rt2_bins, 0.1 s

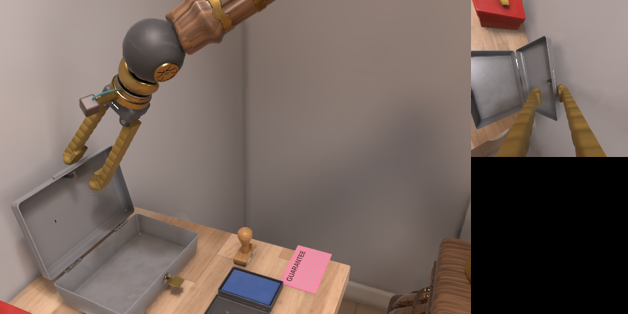R 870 457 217, 60 -3 -80, 80 -4 60, 49. Camera 270 1051 671, 37 -79 -48, -91 -42 -2

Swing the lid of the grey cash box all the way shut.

0 119 128 129 127 121 128 168
